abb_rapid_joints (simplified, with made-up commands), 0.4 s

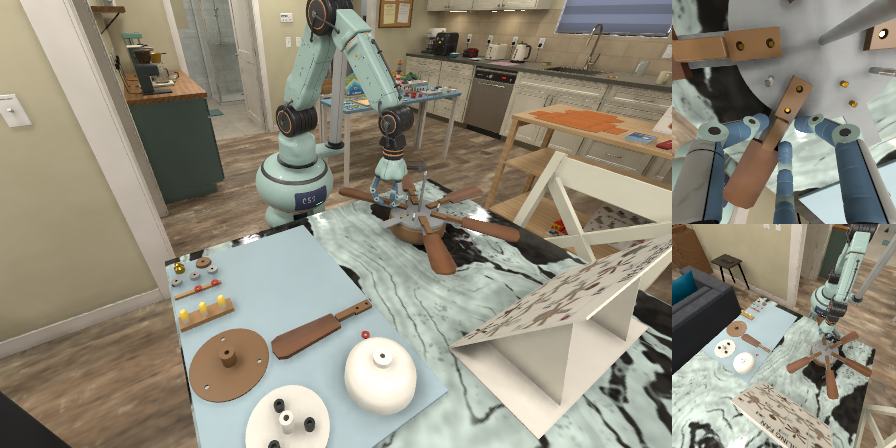R joints -13 18 115 -2 39 80, 411 100 85, 1 1 -100, 41 -91 -1, 32, tips 0 -28 146, 19 11 146, -18 12 146. Torso joints 282. Base. Camera 1032 -483 574, -70 43 -57, 53 85 0
MoveAbsJ [-13.1,18.2,115.1,-2.0,39.0,80.2], v10, fine, tool0;
g_MoveTo 32.5;
Set_thumb [0.0,-28.2,146.5];
Set_index [19.3,11.2,145.6];
Set_middle [-18.5,12.4,145.8];
Set_torso [281.5];
Set_base [0.0,0.0,0.0];

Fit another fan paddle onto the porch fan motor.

MoveAbsJ [-13.1,18.0,114.4,-2.0,39.8,78.9], v20, fine, tool0;
g_MoveTo 34.2;
Set_thumb [0.0,-25.2,146.7];
Set_index [21.3,12.2,146.6];
Set_middle [-22.5,12.4,146.8];
